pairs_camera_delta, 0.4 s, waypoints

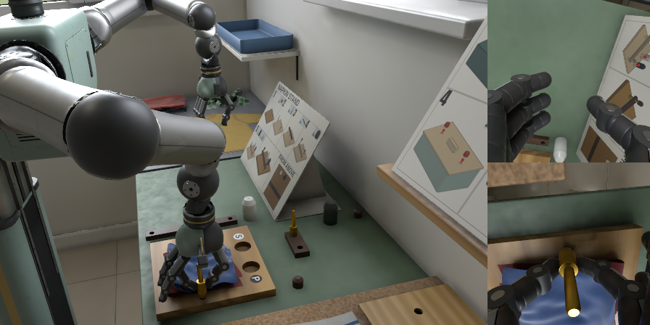R -87 243 899, -2 91 42, -97 8 -22, 12, tips 0 -16 144, 23 78 145, 0 14 146, -23 78 145. L -87 -124 1362, 6 90 43, 93 -20 30, 36, tips 0 28 145, 23 -26 147, 0 -26 146, -23 -26 147. Base. Camera 662, -6 -90 -43

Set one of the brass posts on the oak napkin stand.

R: position x=-1 y=+3 z=+2 rotation rx=+0.0 ry=+0.0 rz=+0.1 grip=-12 thumb thumb_x=+0 thumb_y=+19 thumb_z=-9 index index_x=+0 index_y=+1 index_z=+0 middle middle_x=+0 middle_y=-29 middle_z=-15 ring ring_x=+0 ring_y=+1 ring_z=+0 | L: position x=+0 y=+0 z=+0 rotation rx=-0.1 ry=+0.0 rz=+0.0 grip=+1 thumb thumb_x=+0 thumb_y=+1 thumb_z=+0 index index_x=+0 index_y=+0 index_z=+0 middle middle_x=+0 middle_y=+0 middle_z=+0 ring ring_x=+0 ring_y=-1 ring_z=+0 | base forward=+0 left=+0 turn_left=+0.0
